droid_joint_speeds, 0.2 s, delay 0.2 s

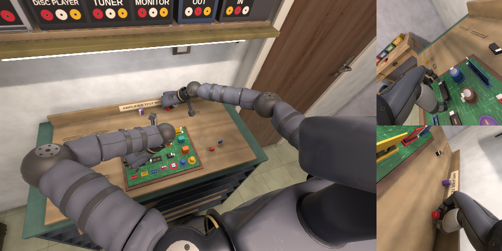R joints 81 4 -104 46 105 -30 -54, 715 53 34, 42 -7 -90, 17 99 1, 6, tips 15 31 124, 16 61 126, 6 44 73, -10 40 65, -21 39 59. L joints 90 42 -112 117 70 -108 168, 435 263 53, 4 2 -100, 1 -100 -2, 39, tips 15 -10 124, 16 -83 125, 7 -45 62, -10 -43 56, -22 -42 51. Torso joints 718. Camera 78 252 739, 55 -29 -78, -34 -93 11

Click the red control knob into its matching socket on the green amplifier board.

[0.00, 0.00, 0.01, -0.01, 0.01, 0.00, -0.01, 1.00, 0.001, 0.006, 0.002, 0.000, 0.000, 0.000, 0.000, 0.000, -0.006, 0.000, 0.000, -0.011, 0.000, 0.003, -0.009, 0.05, 0.29, -0.03, -0.01, -0.09, 0.10, -0.37, 0.61, 0.000, -0.006, 0.000, 0.000, 0.000, 0.000, 0.000, 0.000, 0.015, 0.000, -0.004, 0.017, 0.000, 0.006, 0.003, 0.000]
